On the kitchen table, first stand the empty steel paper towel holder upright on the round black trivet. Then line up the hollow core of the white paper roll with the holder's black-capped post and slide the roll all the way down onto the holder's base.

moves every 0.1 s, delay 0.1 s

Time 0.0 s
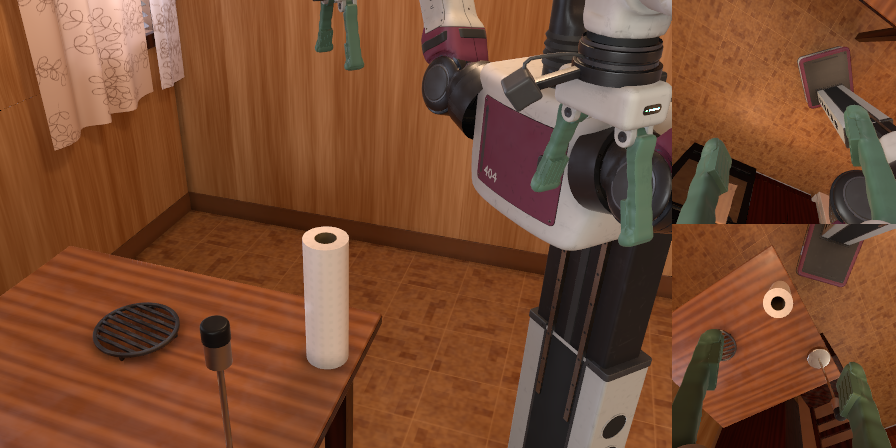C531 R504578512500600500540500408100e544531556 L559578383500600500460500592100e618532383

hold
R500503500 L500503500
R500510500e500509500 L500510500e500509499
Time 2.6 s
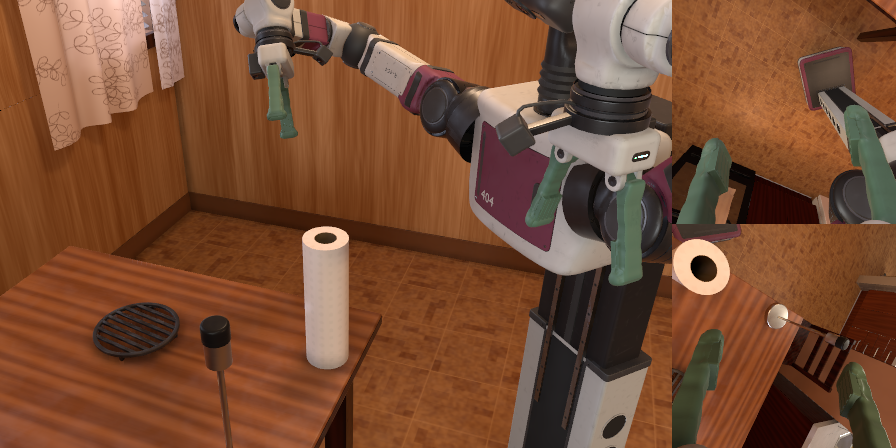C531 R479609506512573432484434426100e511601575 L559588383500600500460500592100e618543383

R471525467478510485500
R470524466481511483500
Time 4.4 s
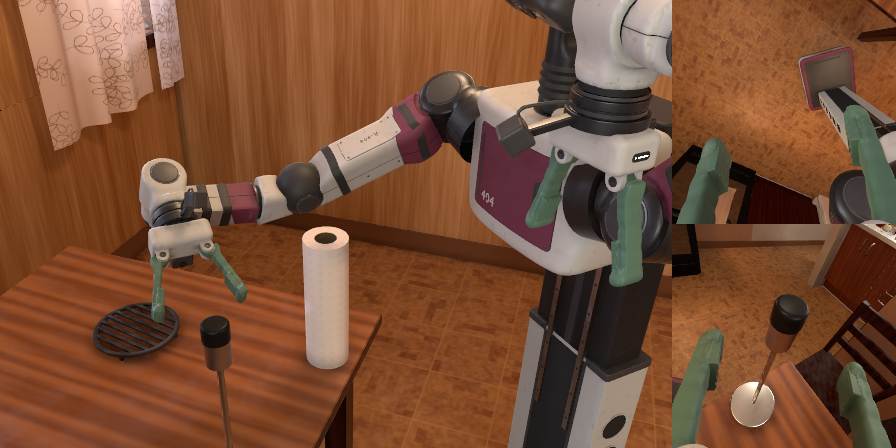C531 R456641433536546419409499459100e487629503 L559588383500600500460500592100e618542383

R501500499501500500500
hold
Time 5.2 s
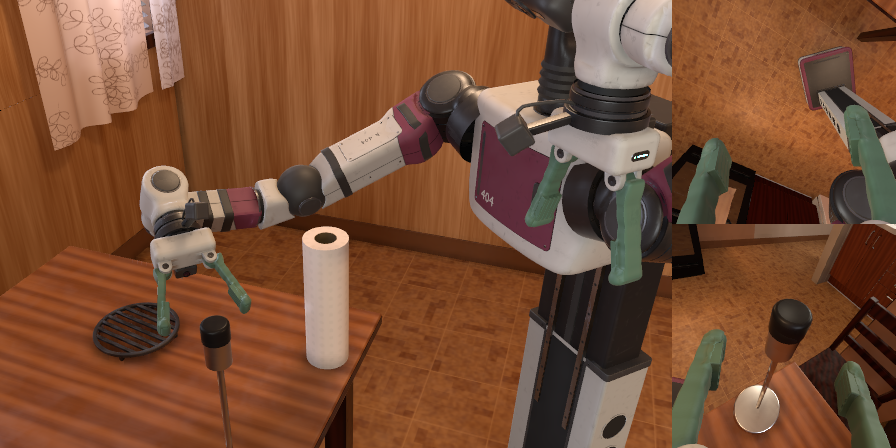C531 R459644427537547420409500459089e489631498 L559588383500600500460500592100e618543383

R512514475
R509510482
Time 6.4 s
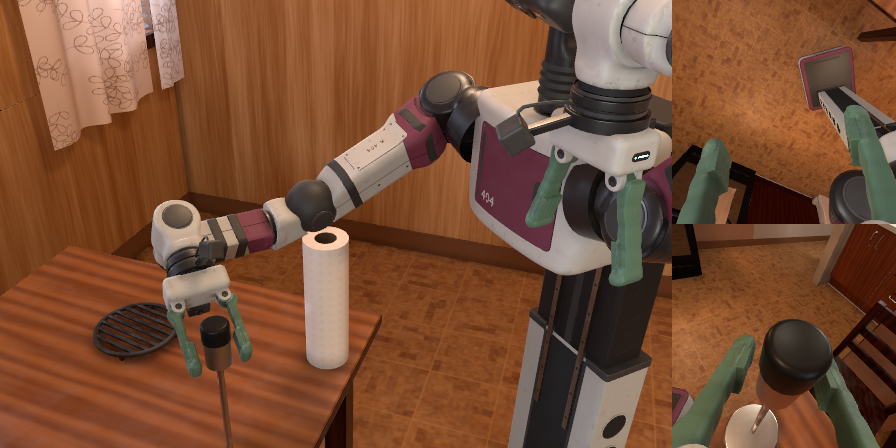C531 R464650416537547419409500459043e492633493 L559588383500600500460500592100e618542383

R500499500500500500462
hold
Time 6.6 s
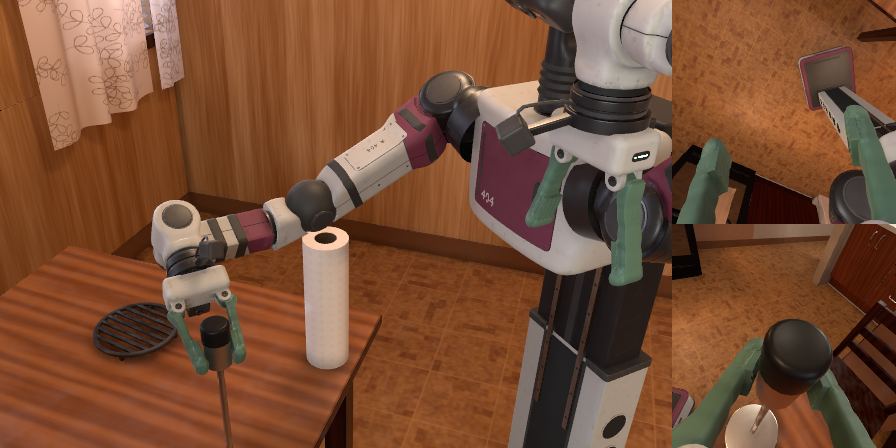C531 R464650416537547419409500459030e492633493 L559588383500600500460500592100e618542383

hold
hold
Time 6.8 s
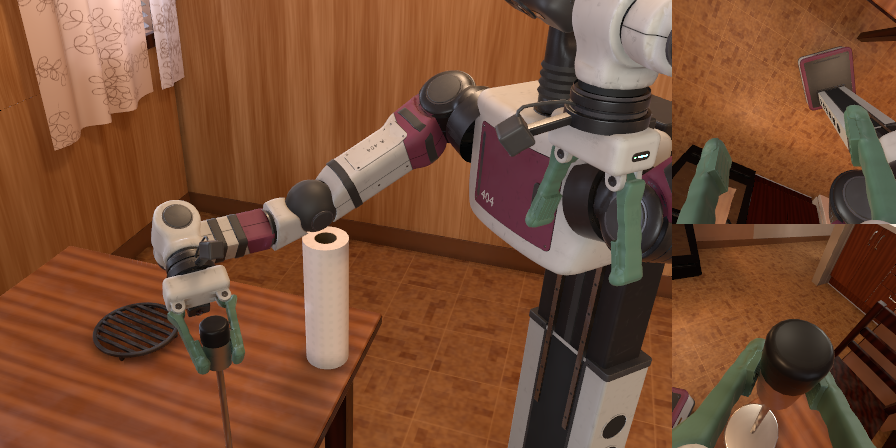C531 R464650416537547419409500459029e492633493 L559588383500600500460500592100e618543383

hold
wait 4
R500494501500501500500
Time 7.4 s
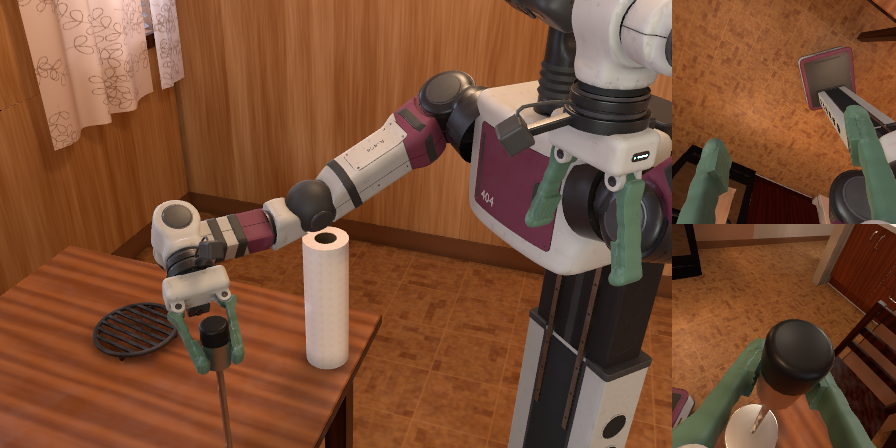C531 R464650416537547419409500459029e492633493 L559588383500600500460500592100e618542383

R500489502500503500500
R498481503500506501500
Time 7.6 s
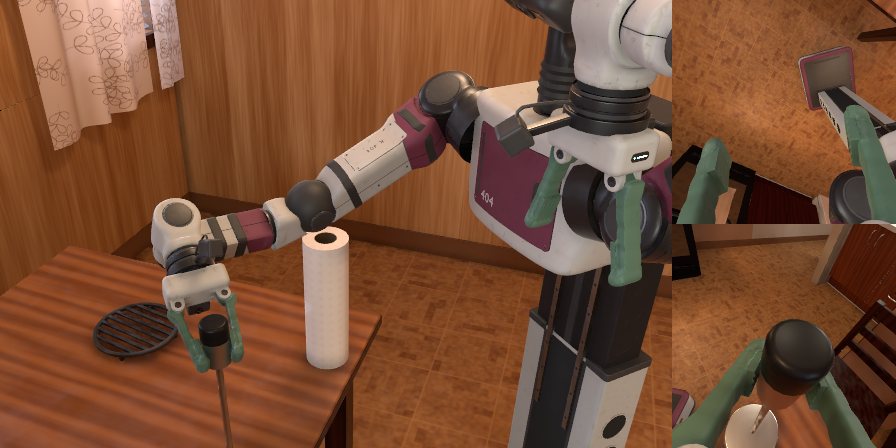C531 R463648416535547419408501461029e492634494 L558588383500600500460500592100e618543383

R495474506499508501500
R489473513499511501500
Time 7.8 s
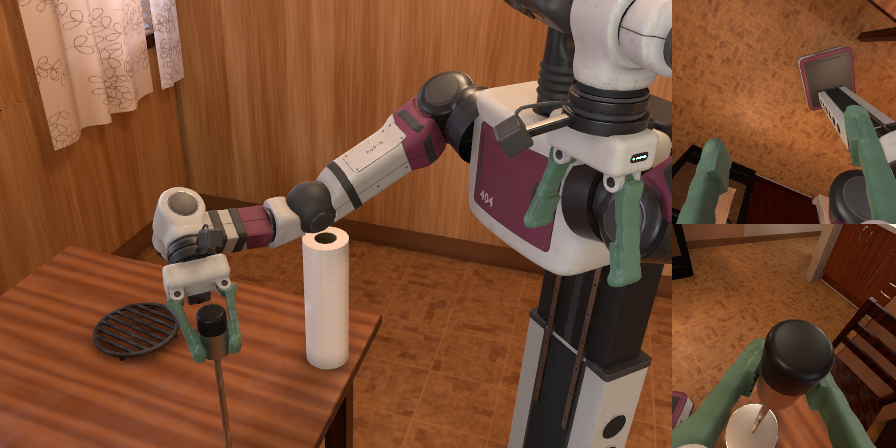C531 R462643417529547417406500467029e492635496 L558588383500600500460500592100e618542383

R483477521499513500500
R475485530499513500500
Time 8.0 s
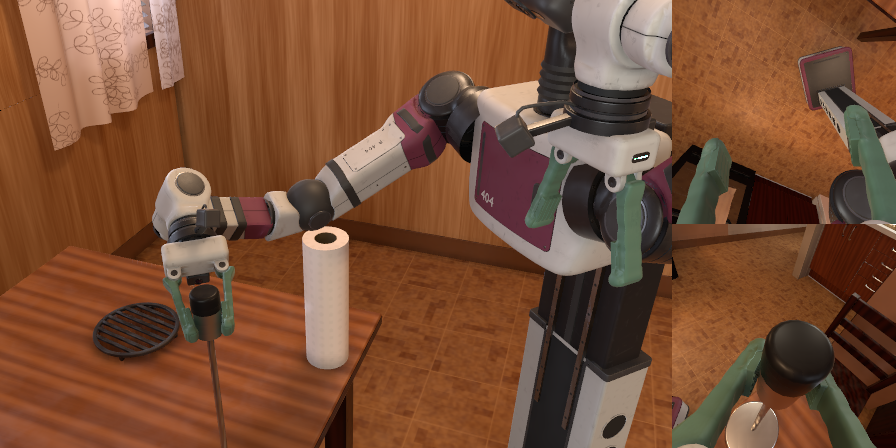C531 R458638422521547414403500477029e491636501 L559588383500600500460500592100e618542383

R469492536500513500500
R466497539500512500500
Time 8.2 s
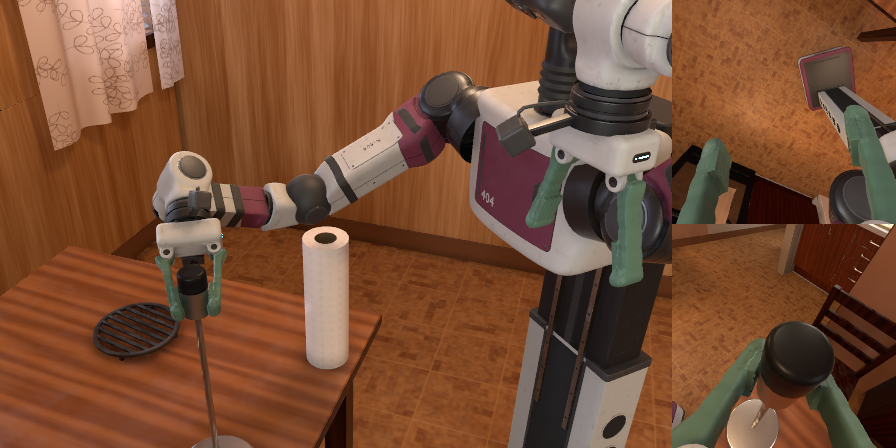C531 R451636430512547412401500487029e490636507 L558588383500600500460500592100e618543383

R465499540500512500500
R466500541500513501500
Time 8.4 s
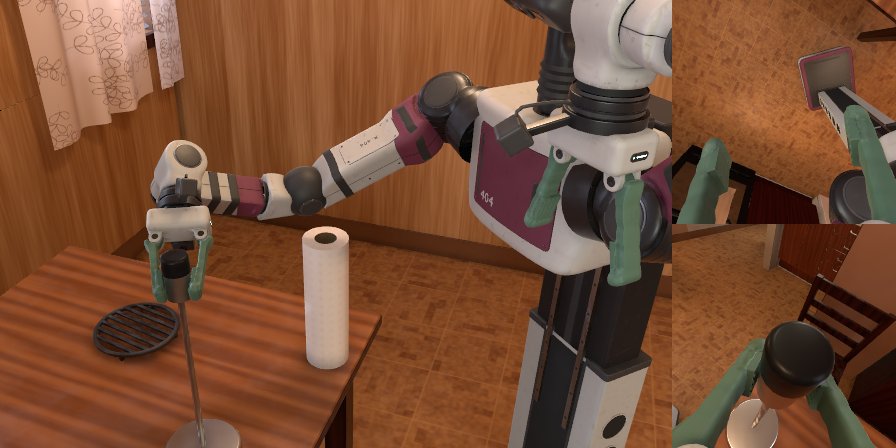C531 R443636439504547412400500496029e489634514 L558588383500600500460500592100e618543383

R467500541500513501500
R467500541500513500500
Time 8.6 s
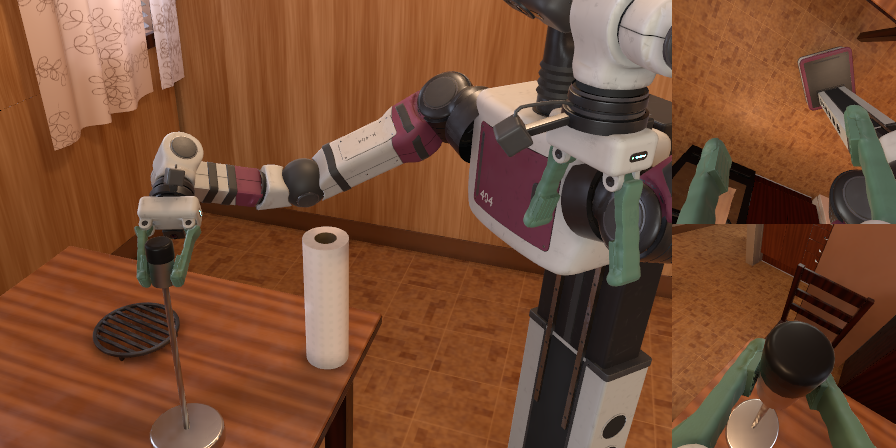C531 R436637448495547412400499506029e488634520 L558588383500600500460500592100e618543383

R468501541500514500500
R469500542500514500500
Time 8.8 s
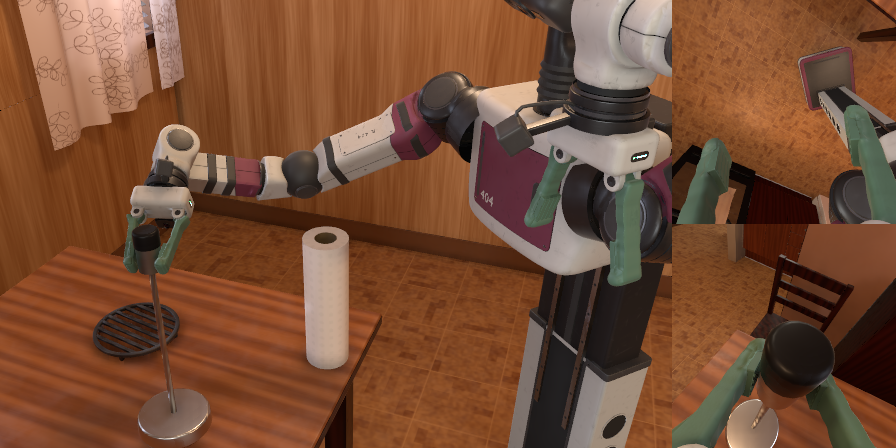C531 R429637458486546413401500516029e488632526 L558588383500600500460500592100e618543383

R469501544500514500500
R470500545500515500500
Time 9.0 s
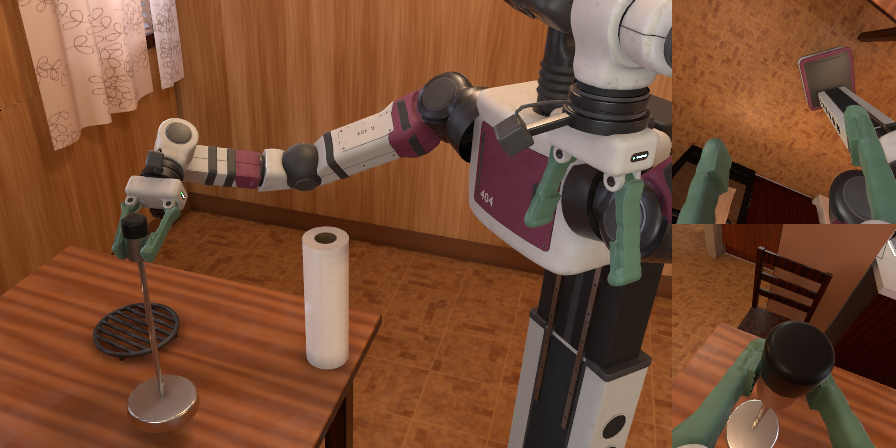C531 R422637468477546414404500526029e489631531 L558588383500600500460500592100e618543383

R472500545501516500500
R474501546501517500500
